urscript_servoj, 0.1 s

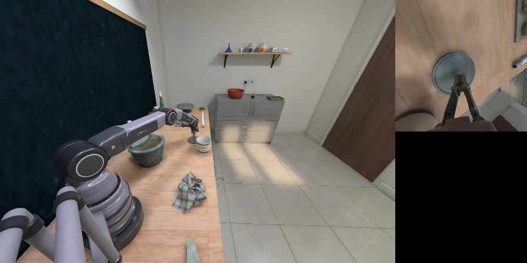R joints -18 85 38 20 35 49, 647 252 42, 32 31 -90, 63 64 44, 0. Camera 42 -434 593, 60 64 -48, 73 -68 0
servoj([-0.3146, 1.4776, 0.6570, 0.3489, 0.6182, 0.8529])
rq_move(255)

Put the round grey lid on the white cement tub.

servoj([-0.3128, 1.5592, 0.5117, 0.3220, 0.6797, 0.8852])
rq_move(254)
